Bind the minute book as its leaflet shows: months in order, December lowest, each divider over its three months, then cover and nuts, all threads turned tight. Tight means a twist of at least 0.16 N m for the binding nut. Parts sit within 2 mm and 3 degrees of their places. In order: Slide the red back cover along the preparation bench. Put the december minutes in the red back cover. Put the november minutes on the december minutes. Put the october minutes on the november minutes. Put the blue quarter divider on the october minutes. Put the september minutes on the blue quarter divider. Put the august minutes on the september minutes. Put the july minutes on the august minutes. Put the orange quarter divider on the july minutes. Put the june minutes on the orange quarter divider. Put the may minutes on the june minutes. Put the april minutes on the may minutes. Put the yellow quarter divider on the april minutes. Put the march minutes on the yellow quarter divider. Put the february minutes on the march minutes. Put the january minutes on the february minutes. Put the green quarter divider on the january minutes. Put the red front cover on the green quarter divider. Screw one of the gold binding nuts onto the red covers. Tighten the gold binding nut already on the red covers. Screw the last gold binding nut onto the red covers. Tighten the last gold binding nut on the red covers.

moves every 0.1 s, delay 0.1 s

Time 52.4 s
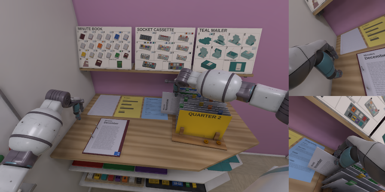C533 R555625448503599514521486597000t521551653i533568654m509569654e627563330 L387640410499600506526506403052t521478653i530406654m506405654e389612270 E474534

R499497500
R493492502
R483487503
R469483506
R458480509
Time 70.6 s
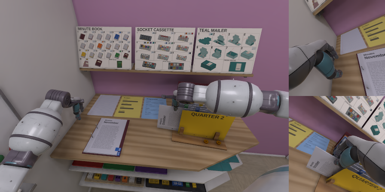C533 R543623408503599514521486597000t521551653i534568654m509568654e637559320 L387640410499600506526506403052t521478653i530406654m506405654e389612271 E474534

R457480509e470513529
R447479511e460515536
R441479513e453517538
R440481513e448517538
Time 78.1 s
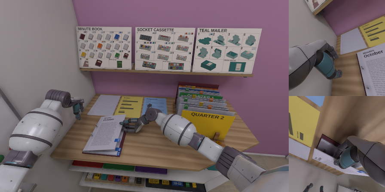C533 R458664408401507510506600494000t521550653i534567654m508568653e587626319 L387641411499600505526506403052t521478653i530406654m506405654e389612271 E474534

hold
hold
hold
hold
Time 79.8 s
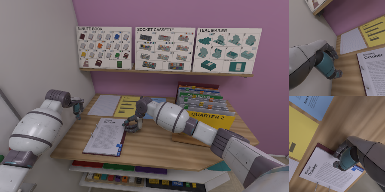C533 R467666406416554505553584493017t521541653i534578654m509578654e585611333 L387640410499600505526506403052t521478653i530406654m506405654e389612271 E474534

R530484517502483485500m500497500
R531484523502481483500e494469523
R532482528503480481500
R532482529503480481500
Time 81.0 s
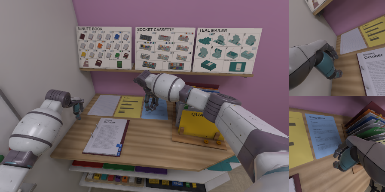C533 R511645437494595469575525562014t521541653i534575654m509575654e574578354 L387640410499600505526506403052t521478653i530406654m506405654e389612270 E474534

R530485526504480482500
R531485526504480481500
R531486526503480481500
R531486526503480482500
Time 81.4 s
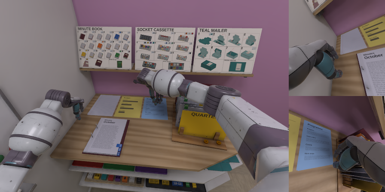C533 R526639449527593476557504582014t521541653i534575654m509575654e574571356 L387640410499600505526506403052t521478653i530406654m506405654e389612270 E474534

R531486525503480482500e510486501
R532487525504480482500e513487499
R531487525504480482500e515488498
R532488524503480482500
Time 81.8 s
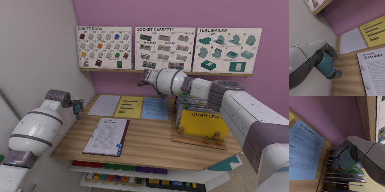C533 R538633459552585489535490593014t521541653i534575654m509575654e579566356 L387640411499600506526506403052t521478653i530406654m506405654e389612271 E474534

R532490521502482484500
R530491517502484486500
R526493512502488490500
R521496506502492494500
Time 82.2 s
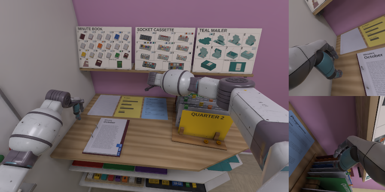C533 R553628468571570508507483598014t521541653i534575654m509575654e587563354 L387640411499600506526506403052t521478653i530406654m506405654e389612271 E474534

R511498503501496497500
R504500501
hold
hold
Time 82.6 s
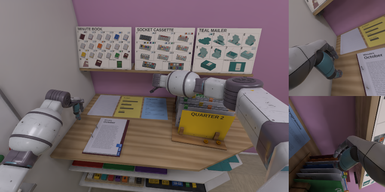C533 R556627469572568511503482598014t521541653i534575654m509575654e589563353 L387640411499600506526506403052t521478653i530406654m506405654e389612271 E474534

hold
hold
R504500498t500498500i500502500m500502500
R509500497
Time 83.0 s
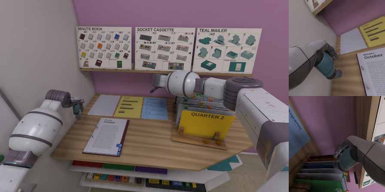C533 R557627469572568511503482598015t521540653i534576654m509575654e590563353 L387640411499600506526506403052t521478653i530406654m506405654e389612271 E474534

R514500497
R516500497500500501500e514495495
R516500497
R514500497
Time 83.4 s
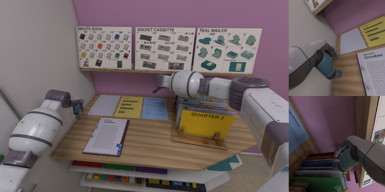C533 R563627468572569511503481598017t522540653i534577654m509577654e595562351 L387640410499600506526506403052t521478653i530406654m506405654e389612271 E474534

R509500498
Rt499498501m500501501
R502501500
Rm501501501
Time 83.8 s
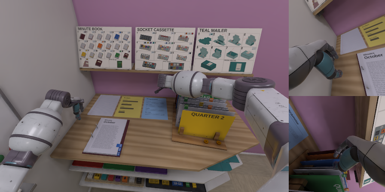C533 R564627467572569511503481598017t522540653i534577654m509577654e597562350 L387640410499600506526506403052t521478653i530406654m506405654e389612271 E474534

Rt499500500m500499500
R503501500t499504500i500496500m500496500
R504501500t499504500m500495500
Rt499504500m500495500
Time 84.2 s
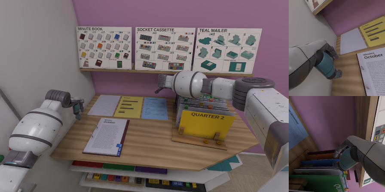C533 R565627467572569511503482598009t522544653i534574654m509573654e597562350 L387640410499600505526506403052t521478653i530406654m506405654e389612270 E474534

Rt499504500i500496500m500495500
Rt499504500i500496500m500495500
Rt500504500i500496500m500495500
Rt500504500i500496500m500495500
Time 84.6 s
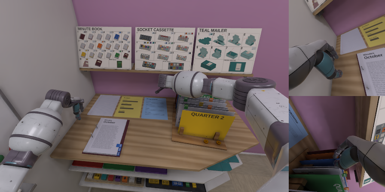C533 R565627467572569511503482598001t521547653i534570654m509568655e597562350 L387640410499600506526506403052t521478653i530406654m506405654e389612271 E474534

Rt500499500i500496500m500500499
Ri500496500m500501499
R500500500t500504499i499500500m500497499
Rt501508498i499499499m499495499
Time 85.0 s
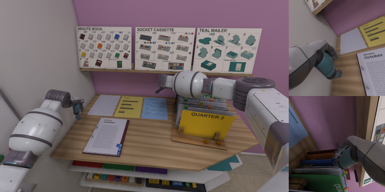C533 R565627467572569511503482598000t521547653i534568655m509567655e597562350 L387640410499600505526506403052t521478653i530406654m506405654e389612270 E474534

Rt501512497i499498499m499493498
R500500500500499499500t501510497
R494499501t501509497m500495498
R483499503t501508498
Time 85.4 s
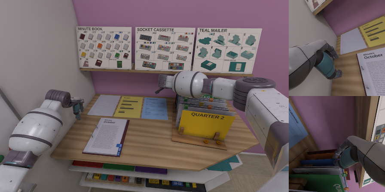C533 R564627467572568511502482598000t521549653i533568655m509567655e596562350 L387640410499600506526506403052t521478653i530406654m506405654e389612271 E474534

R471498506
R461499508
R456500510e462502514
R454500510e459501513
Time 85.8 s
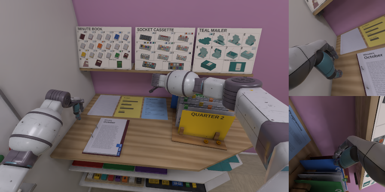C533 R548627471572568511502482598000t521549654i533568655m510567655e584563355 L387640410499600505526506403052t521478653i530406654m506405654e389612270 E474534

R457499509
R462499508
R473501505
R487501502
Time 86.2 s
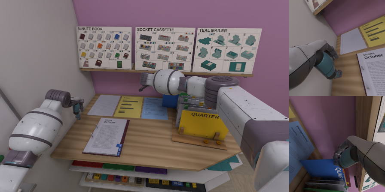C533 R534627474572568511502482598000t521549654i533568655m510567655e569565359 L387640410499600505526506403052t521478653i530406654m506405654e389612271 E474534

hold
hold
hold
hold
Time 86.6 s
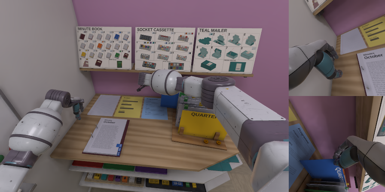C533 R533627474572568511502482598000t521549654i533568655m510567655e568565359 L387640411499600506526506403052t521478653i530406654m506405654e389612271 E474534

hold
Rt500507498m499494497
hold
hold
R500501500t500504499i500499500m500497499
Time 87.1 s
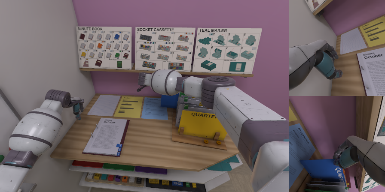C533 R533627474572568511502482598000t521548654i533568655m509567655e569565359 L387640410499600506526506403052t521478653i530406654m506405654e389612271 E474534

R500502500t500501500i500501500m501500500
Rt500499500m500501500
R501502500i500501500
R501501500t500499500i500501500m499501500
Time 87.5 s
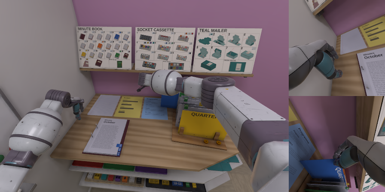C533 R533628474572568511502482598001t521547654i534569655m510568655e569565359 L387640411499600506526506403052t521478653i530406654m506405654e389612271 E474534

Rt500499500i500502500m500501500
R500498500t500495500i500505500m500506500
R501498500500500501500t500493499i500507500m500507499
R508499498501500507500i500505500
